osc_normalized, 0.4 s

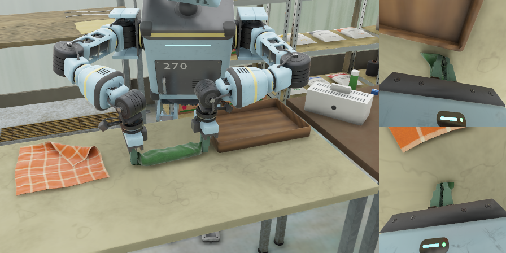R 558 -171 19, -10 -4 -99, -94 -31 10, 4. L 483 58 18, -9 -3 -100, 95 30 -10, 6. Base. Camera 1663 19 757, -87 -1 -49, -1 100 0

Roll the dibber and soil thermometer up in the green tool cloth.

[-0.005, 0.000, -0.019, 0.040, -0.126, -0.003, 1.00, 0.001, -0.004, -0.019, 0.035, -0.117, 0.002, 0.88, 0.000, 0.000, 0.000]
